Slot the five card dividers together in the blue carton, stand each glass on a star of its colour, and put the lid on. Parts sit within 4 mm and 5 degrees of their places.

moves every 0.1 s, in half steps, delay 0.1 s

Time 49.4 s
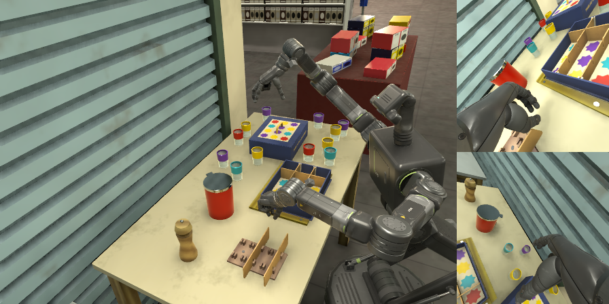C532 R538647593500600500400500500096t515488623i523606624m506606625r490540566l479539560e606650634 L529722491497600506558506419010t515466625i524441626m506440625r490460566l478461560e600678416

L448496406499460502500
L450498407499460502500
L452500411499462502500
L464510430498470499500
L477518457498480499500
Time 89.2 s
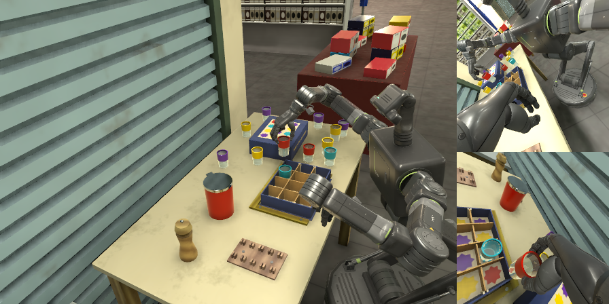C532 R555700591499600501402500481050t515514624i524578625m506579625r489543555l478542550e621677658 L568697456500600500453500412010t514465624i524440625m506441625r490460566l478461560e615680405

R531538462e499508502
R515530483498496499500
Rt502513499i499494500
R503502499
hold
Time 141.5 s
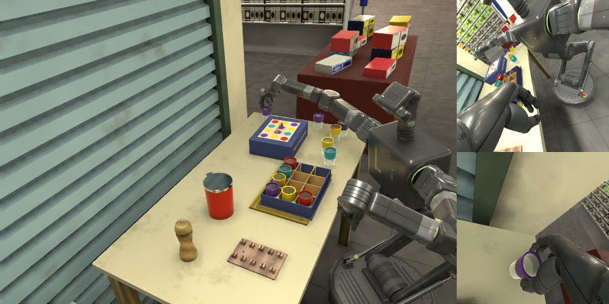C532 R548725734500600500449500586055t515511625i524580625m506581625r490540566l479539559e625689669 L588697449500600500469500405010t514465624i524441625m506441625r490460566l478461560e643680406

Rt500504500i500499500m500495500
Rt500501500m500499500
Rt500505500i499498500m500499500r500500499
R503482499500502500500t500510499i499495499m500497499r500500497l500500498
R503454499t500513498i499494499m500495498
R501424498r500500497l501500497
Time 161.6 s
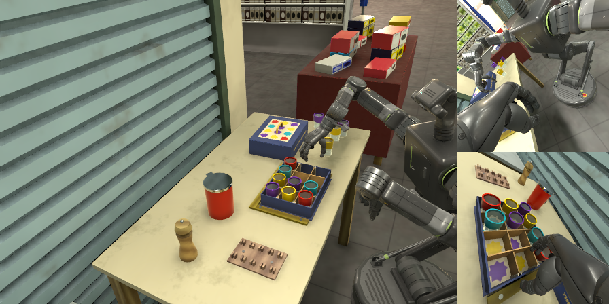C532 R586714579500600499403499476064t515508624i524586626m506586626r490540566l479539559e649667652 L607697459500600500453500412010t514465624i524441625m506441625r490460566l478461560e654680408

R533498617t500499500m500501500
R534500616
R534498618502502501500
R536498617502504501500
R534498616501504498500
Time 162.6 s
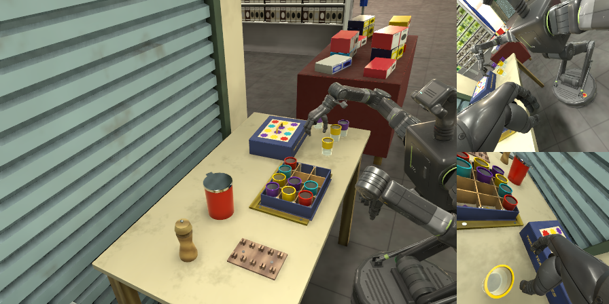C532 R602714636500600499402500481066t515506624i524587626m506587625r490540566l479539559e690694672 L607697460500600500453500412010t514465624i524441625m506441625r490460566l478461560e654680409

R534498616e541544495
R532498615
R532496615502502501500t500499500i500501500
R534500616
R534498616501504498500m500501500
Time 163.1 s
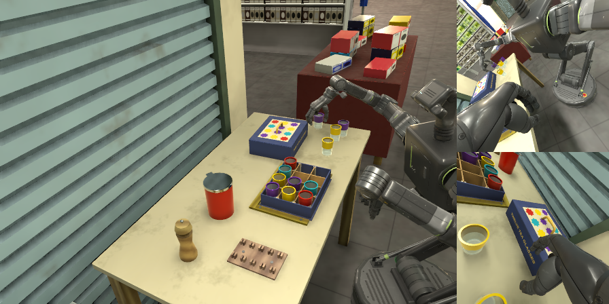C532 R611715667500600499401500483067t515506624i524588626m506588625r490540566l479539559e702704671 L607697460500600500453500412010t514465624i524441625m506441625r490460566l478461560e654680409

R532498615501504498500
R533498613e498506499
R533500610502502501500
R528504595502502501500t500499500
R520512569
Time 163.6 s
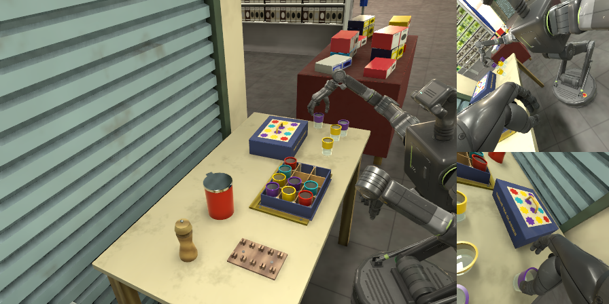C532 R618715692500600499401500485068t515506624i524588626m506589625r490540566l479539559e702705671 L607697460500600500453500412010t514465624i524440625m506441625r490460566l478461560e654680409

R512514541
R504510517
R501502503
hold
hold
hold
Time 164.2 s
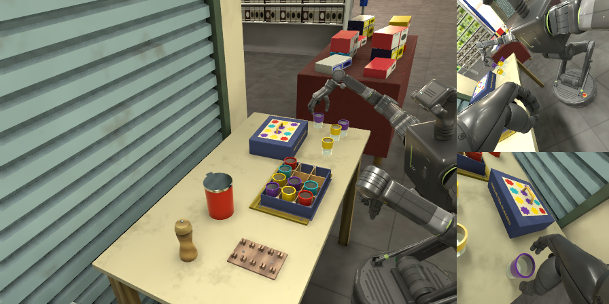C532 R620718700500600500401500486069t515505624i524588626m506589625r490540566l479539559e702704671 L607697460500600500453500412010t514465624i524441625m506441625r490460566l478461560e654680409

hold
R499496494
hold
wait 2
R499512497500502500500
R498528496t500503500i500498500m500497500
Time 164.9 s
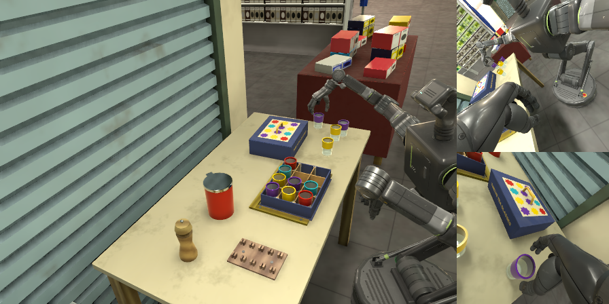C532 R620718700500600500401500486069t515505624i524588626m506589625r490540566l479539559e702704671 L607697460500600500453500412010t514465624i524440625m506441625r490460566l478461560e654680409

R500536496t500505500i500496500m500495500
R500530496t500505500i500496500m500495500
R501520498t500505500i500496500m500495500
Rt500505500i500495500m500495500
Rm500495500
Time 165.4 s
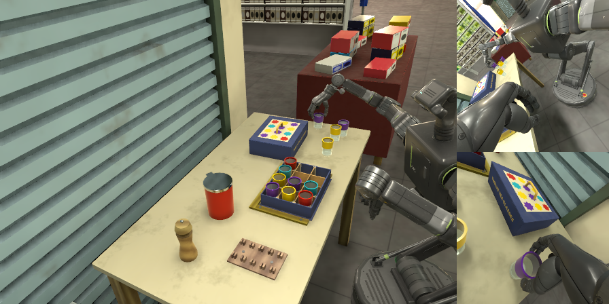C532 R620725699500600500401500487057t515511624i524583626m506582626r490540566l479539560e705706670 L607697460500600500453500412010t514465624i524441625m506441625r490460566l478461560e654680409

R499498497t500504500i500495500m500495500
Rt500499500i500495500m500500499
Ri500495500
Rt500504500i500499500m500498500
R501482498t501511499i500498499m500495499r500501498l500500498
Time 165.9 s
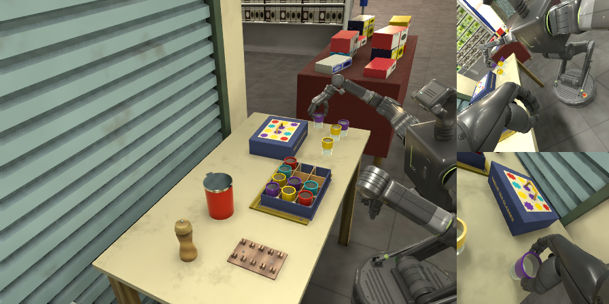C532 R620725699500600500401500487053t515511624i524578626m506580625r490540566l479539560e705706670 L607697460500600500453500412010t514465624i524441625m506441625r490460566l478461560e654680409

R503456499503500499500t501515498i499496499m500493499r500500497
R501426498t501513499r500500497l501500497
R500404493i499494500m500493499r500500497
R494398480r500500497l501501498
R488404462500498500500r500500497l500500498
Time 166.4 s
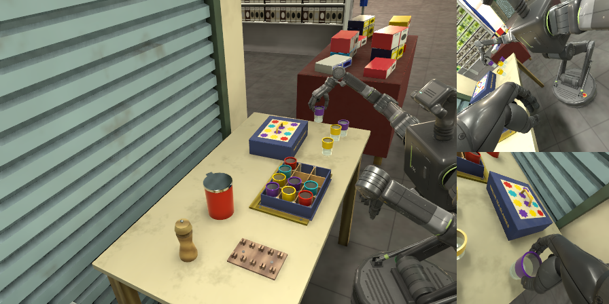C532 R620711699500600501401500487050t515514625i523579626m506579625r490540562l479539556e701702671 L607697460500600500453500412010t514465624i524441625m506441625r490460566l478461560e654680409

R478424437
R467450409500498500500i500494499r500500497l500500498
R460474390500496500500
R458490382r500501497l500501498
R458496382500496500500
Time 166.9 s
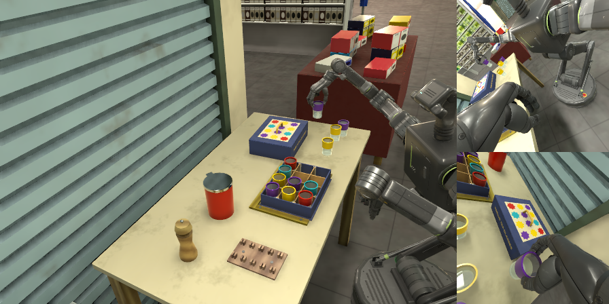C532 R612698680500600501401501484050t515514625i524578625m506579625r490540559l479540553e695696672 L607697460500600500453500412010t514465624i524441625m506441625r490460566l478461560e654680409

R458498382
R458496382499496502500t500513498r500501499l500501499
R458496382
R458496382
R460498383500498500500r499501499
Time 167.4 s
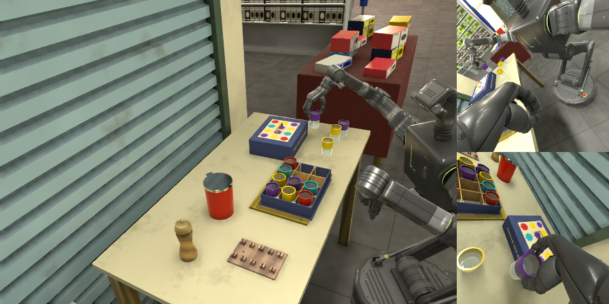C532 R602698652500600501402500482050t515514624i524578625m506579625r490542557l478541551e689692672 L607697460500600500453500412010t514465624i524440625m506441625r490460566l478461560e654680409

R458498382500496500500e449456487
R460496383e444448484
R460494383499496502500e442446480
R460498383e432452474
R458496382499496502500e429448467
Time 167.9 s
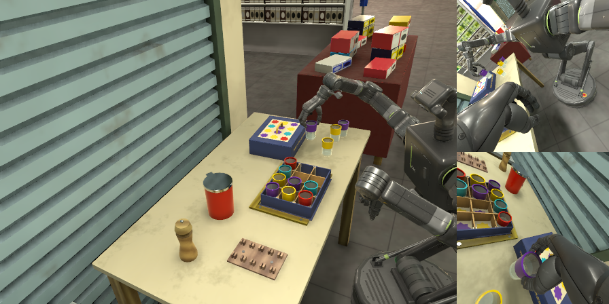C532 R590698620500600501402500479050t515514624i524578625m506579625r490542556l478542551e673679667 L607697460500600500453500412010t514465624i524440625m506441625r490460566l478461560e654680409

R458498382
R460498383500496500500
R461498386
R459496385499496502500e422456440
R460498383e423458431
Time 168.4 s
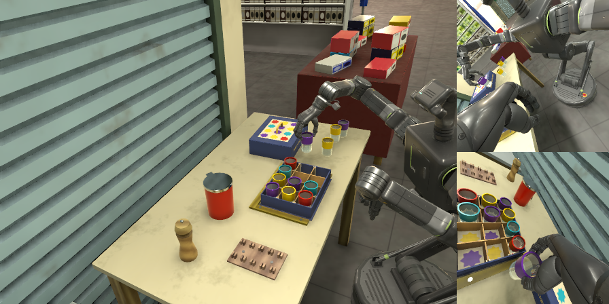C532 R580699595501600501403501477050t515514624i524578625m506579625r490542556l478542551e657670658 L607697460500600500453500412010t514465624i524440625m506441625r490460566l478461560e654680409

R460498383499496502500e426458423
R459500385
R463508394
R468522407499498502500
R478536434
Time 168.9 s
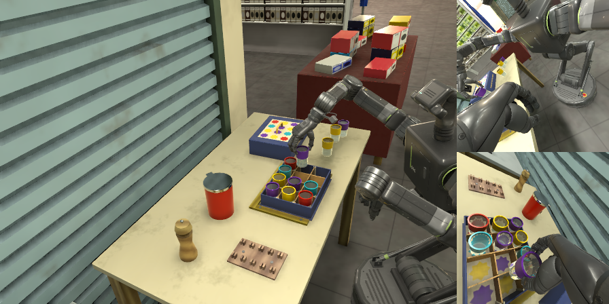C532 R570700567500600501403501475050t515514624i524578625m506579625r490542556l478542551e639661640 L607697459500600500453500412010t514465624i524440625m506441625r490460566l478461560e654680409

R489540465
R497532489
R503516499498498499500e498502499
hold
hold
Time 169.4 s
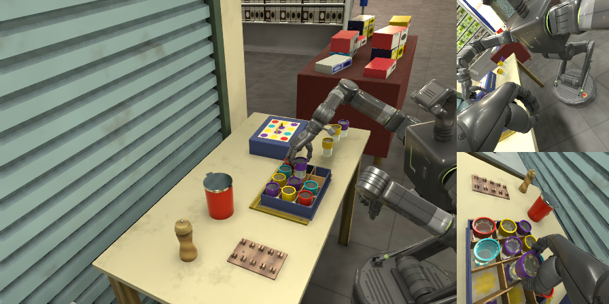C532 R567708560501600500404501473050t515514624i524578625m506579625r490542556l478542551e633662633 L607697460500600500453500412010t514465624i524440625m506441625r490460566l478461560e654680408

hold
hold
hold
R502498504
R503498507
hold
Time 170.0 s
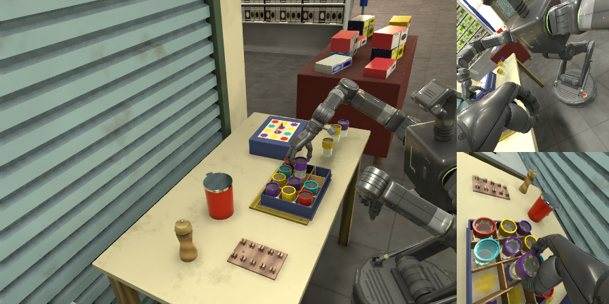C532 R567708560501600500404501473050t515514624i524578625m506579625r490542556l478542551e633662634 L607697459500600500453500412010t514465624i524440625m506441625r490460566l478461560e654680408

hold
hold
R504514500501500503500
R506532499501500506500
R506550499501500506500
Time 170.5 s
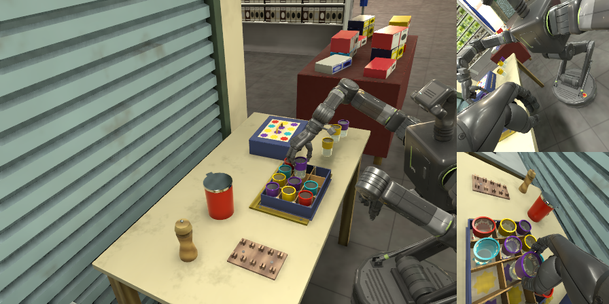C532 R568710560500600501404500473050t515514624i524578625m506579625r490542556l478542551e633664634 L607697459500600500453500412010t514465624i524441625m506441625r490460566l478461560e654680408

R502552501
R501548503
R501536503
R502522501
R503512502
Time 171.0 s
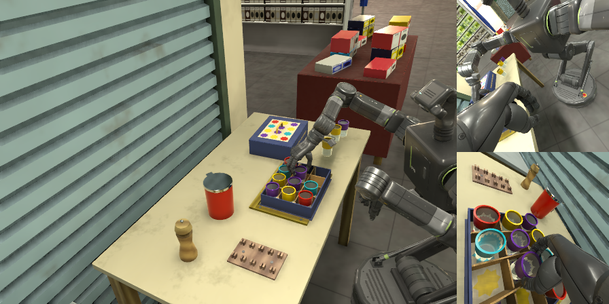C532 R567721560498600501404498473050t515514624i524578625m506579625r490542556l478542551e632668635 L607697459500600500453500412010t514465624i524441625m506441625r490460566l478461560e654680408

R503506502
hold
hold
Rt501512499i499494499m500492498r500501500
hold
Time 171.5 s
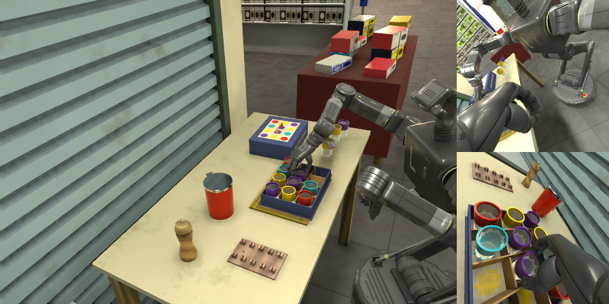C532 R568723560498600501404498473050t515514624i524578625m506579625r490542556l478542551e631669635 L607697459500600500453500412010t514465624i524441625m506441625r490460566l478461560e654680408

hold
hold
R503494499
hold
hold
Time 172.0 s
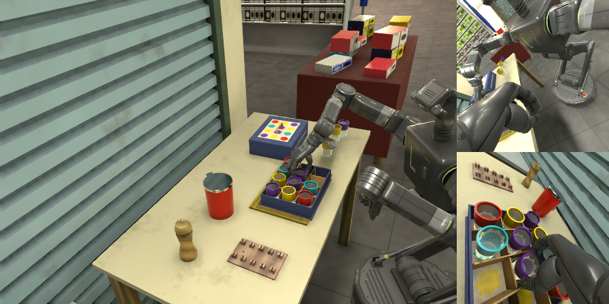C532 R568723560498600501404498473050t515513624i524577625m506578625r490543556l478542551e631669635 L607697459500600500453500412010t514465624i524441625m506441625r490460566l478461560e654680408

hold
R502500501t501510499i499497500m500495499
Rt500503500i500499500m500498500
R502500501t500499500i500501500m500501500
Rt500499500i500501500m500501500
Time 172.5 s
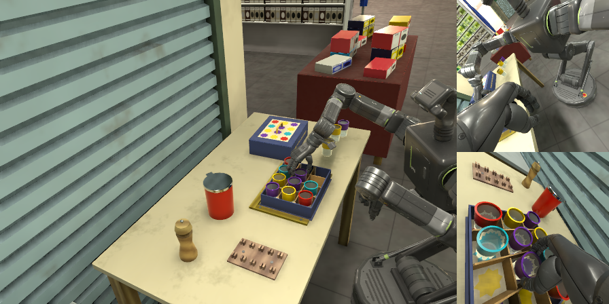C532 R568723560498600501404498473051t516512625i524578625m506579625r490543556l478542551e631669635 L607697459500600500453500412010t514465624i524440625m506441625r490460566l478461560e654680408

Rt500498500i500502500m500502500
Rt500498500i500502500m500502500
Rt500495500i500505500m500505500r500499501l500499501
R503496502t500497500i500505500r500498504l500498504
R504474505r500499503l500499503e506486499
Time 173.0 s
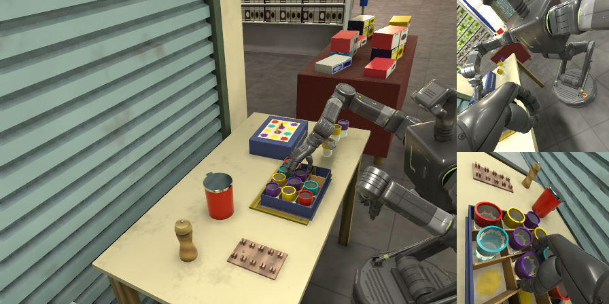C532 R568723559498600501404498473061t516508625i524584625m506584625r490542558l478540553e631669635 L607697459500600500453500412010t514465624i524440625m506441625r490460566l478461560e654680408

R507448511r500499506l501498503e515478507
R525446539498504499500t499500500m500501500r500499505l501499504e533478530
R545462571498508499500i500501500r500499505
R562482593498512499500r500500502l500501503
R567494601500512500500m500501500r500500502l500500502
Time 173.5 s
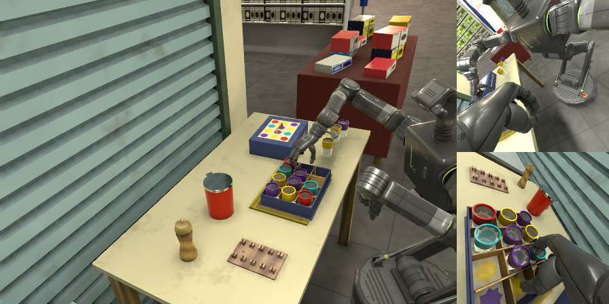C532 R575714571498600500402498478063t515508625i524586625m506585625r490540565l478539558e641666645 L607697459500600500453500412010t514465624i524440625m506441625r490460566l478461560e654679408

R567498601500510500500
R567500601501510498500t500499500i500501500e588530574
R568498602501512498500e594534568
R568498602499512497500m500501500e598540562
R568498602499512497500
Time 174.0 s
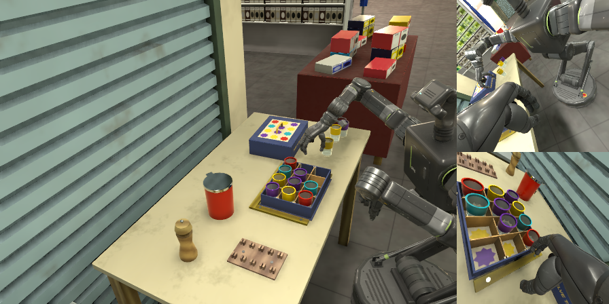C532 R590714593498600500401498486065t515507625i524586625m506586625r490540566l478539560e658672660 L607697460500600500453500412010t514465624i524441625m506441625r490460566l478461560e654680409

R567500601501510498500i500501500
R567500601501510498500
R567498601500512500500t500499500m500501500
R568498599500512500500
R568498599501512498500i500501500
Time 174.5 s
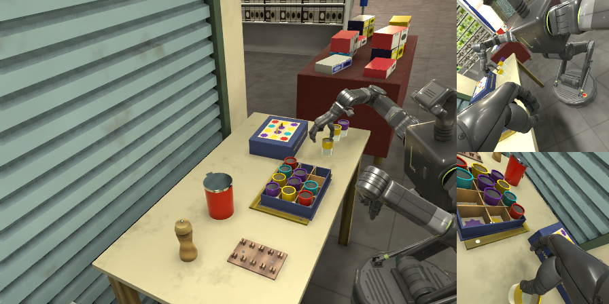C532 R606715617498600500400498496066t515507625i524587625m506587625r490540566l478539560e683688671 L607697460500600500453500412010t514465624i524441625m506441625r490460566l478461560e654680409

R568498599501510498500
R567498601501512498500t500499500m500501500
R567498601499512497500e572574486
R567498601499512497500e561570482
R566500598501510498500e556564478
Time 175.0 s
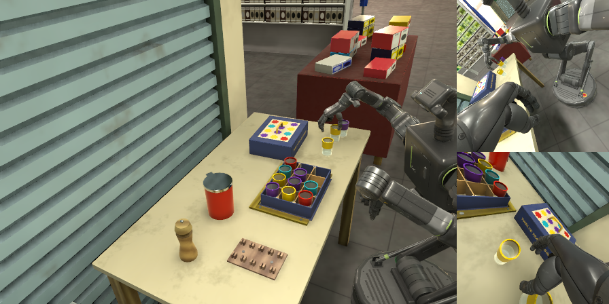C532 R622715642499600499400499506068t515506625i524588625m506588625r490540566l478539560e705707670 L607697460500600500453500412010t514465624i524440625m506441625r490460566l478461560e654680409

R562502593501510498500e552550478
R546510569501508498500e538538481
R529518544
R513516520
R503506507500502500500
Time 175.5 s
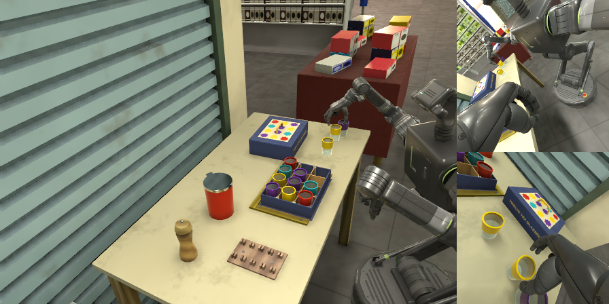C532 R634717659500600499401500512068t515506625i524588625m506588625r490540566l478539560e716719665 L607697460500600500453500412010t514465624i524440625m506441625r490460566l478461560e654680409

hold
hold
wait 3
R499498497
R498498496
hold
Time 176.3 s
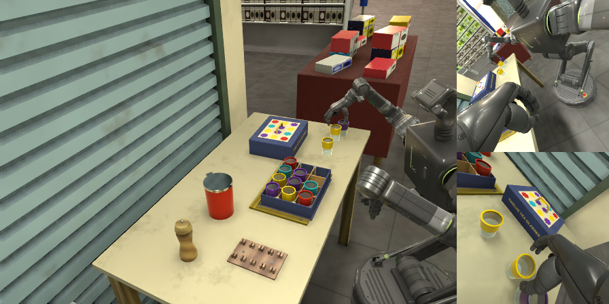C532 R634718660500600499401500512068t515506625i524588625m506588625r490540566l478539560e717719665 L607697460500600500453500412010t514465624i524440625m506441625r490460566l478461560e654680409

hold
hold
R500514500503500499500
R497528501t500502500i500497500m500497500
R497536501t500504500i500495500m500495500
R498530499i500495500m500495500
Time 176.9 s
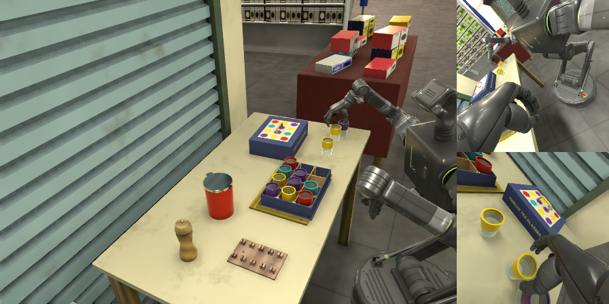C532 R634721660500600500401500512066t515506625i524587625m506587625r490540566l478539560e719721664 L607697460500600500453500412010t514465624i524440625m506441625r490460566l478461560e654680409

R501520498t500504500i500495500m500495500
R500508500t500504500i500495500m500495500
R500502500t500504500i500495500m500495500
Rt500504500i500495500m500495500e498506499
Rt500499500i500499500m500495500
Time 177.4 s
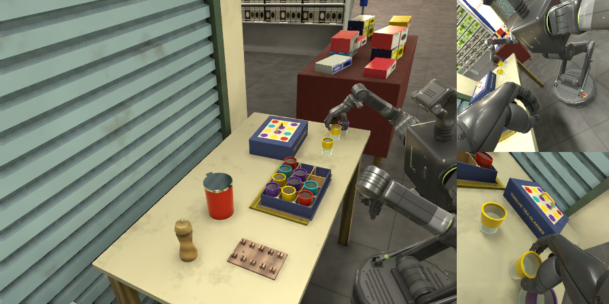C532 R633725660500600500401500512053t515512625i524579625m506579625r490540566l478539560e720722663 L607697460500600500453500412010t514465624i524440625m506441625r490460566l478461560e654680409

Rt500503500i500499500m500499500
Rt501508499i499497499m500498499r500500498l501501498
R501484498500498500500t501514498i499495499m500496498r500500497
R501458498t501512499l501501497
R496428495t500512499i500492500m500493499r500500497e460468522
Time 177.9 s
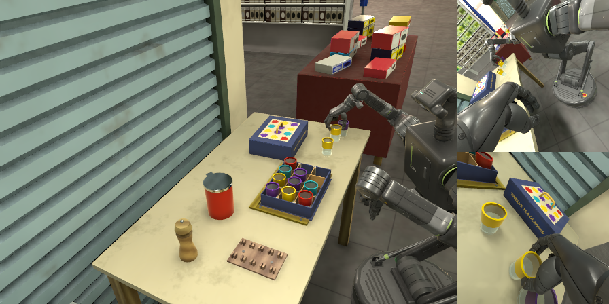C532 R634725660500600500401500512051t515513624i524578625m506578625r490540564l479539558e720722663 L607697460500600500453500412010t514465624i524440625m506441625r490460566l478461560e654680409

R491410487r500500497l501500498e447456528
R483406475r500500497l500500498e437444529
R473410457498496499500i499494499r500500497l500500498
R461426438498492499500
R447446419500488500500t501513499r500501497l500501498
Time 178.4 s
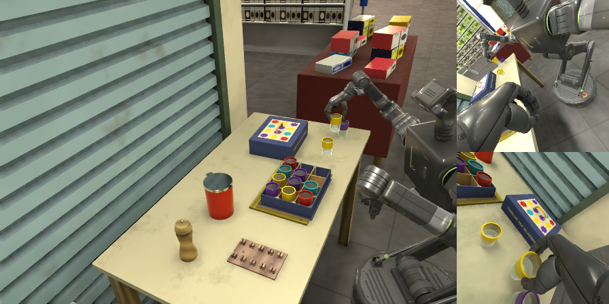C532 R630703654500600500401500510050t515513624i524577626m506578625r490540560l479540554e705707670 L607697460500600500453500412010t514465624i524441625m506441625r490460566l478461560e654680409

R438468407500486500500
R433486399500484500500
R434494398500486500500r500501498l500501498
R434498398500486500500
R434498398499486502500
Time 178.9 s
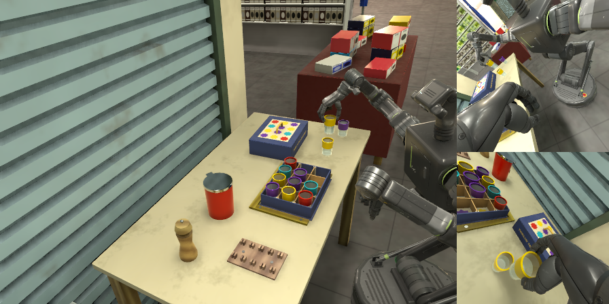C532 R616698634501600500400501499050t515513625i524577625m506578625r490541557l478541552e692694672 L607697460500600500453500412010t514465624i524441625m506441625r490460566l478461560e654680409

R435498400499486502500r499502499e425434481
R433498399499488502500
R433496399499488502500
R434498398499486502500
R436498399499486502500
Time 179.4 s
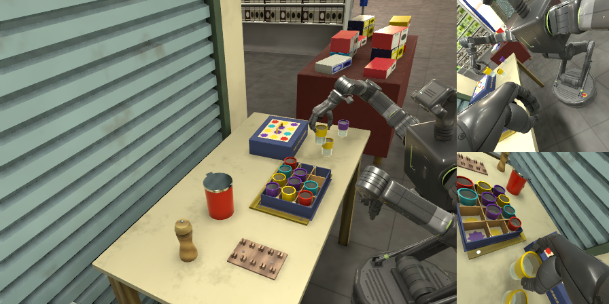C532 R599698609501600500401501488050t515513625i524577625m506578625r490543556l478542551e672678667 L607697460500600500453500412010t514465624i524441625m506441625r490460566l478461560e654680409

R435498400499488502500e415454447
R435502400499488502500e418454439
R439512405499488502500
R445522414499488502500
R459534437500490500500
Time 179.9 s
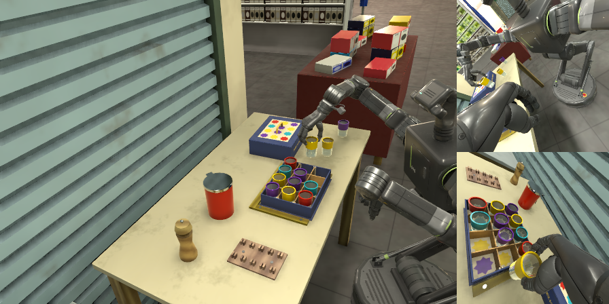C532 R583700584501600500403501477050t515513625i524577625m506578625r489543556l478542551e651667653 L607697460500600500453500412010t514465624i524440625m506441625r490460566l478461560e654680409

R476538464
R492530486499498502500
R499514497
hold
hold
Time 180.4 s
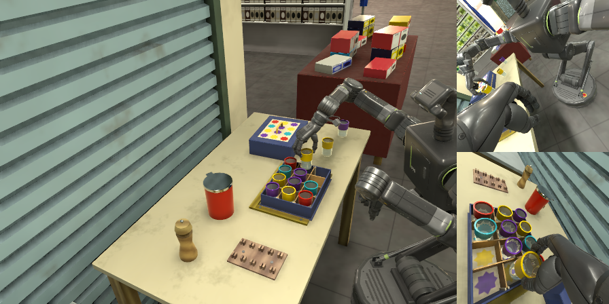C532 R576707575501600500404501473050t515513625i524577625m506578625r489543556l478542551e643668648 L607697460500600500453500412010t514465624i524441625m506441625r490460566l478461560e654680408

hold
R502498501
hold
R503498502
R504496505
hold
R503496502
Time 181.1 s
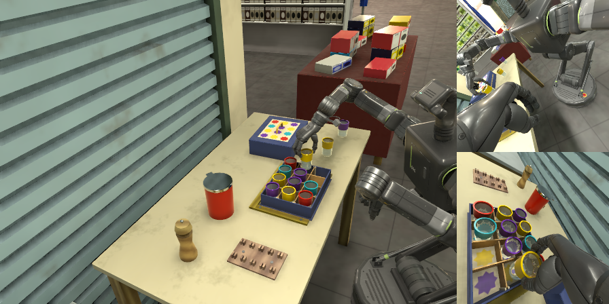C532 R577707575501600500404501473050t515513625i524577625m506578625r489543556l478542551e643668648 L607697459500600500453500412010t514465624i524440625m506441625r490460566l478461560e654680408

hold
hold
R502518501502500501500
R499538502502500504500
R499554502e497518505
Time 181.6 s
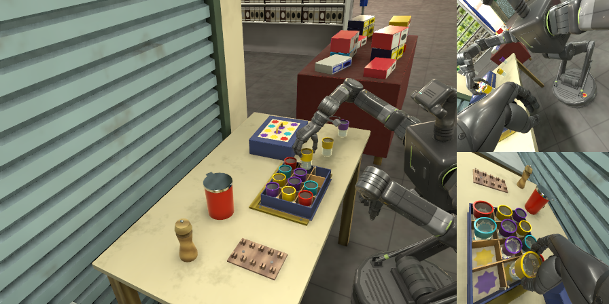C532 R577708575500600500404500473050t515513625i524577625m506578625r489543556l478542551e643668648 L607697459500600500453500412010t514465624i524440625m506441625r490460566l478461560e654680408

R499556502e497518505
R501550503e497518505
R502538501e496514502
R503526502
R502516501
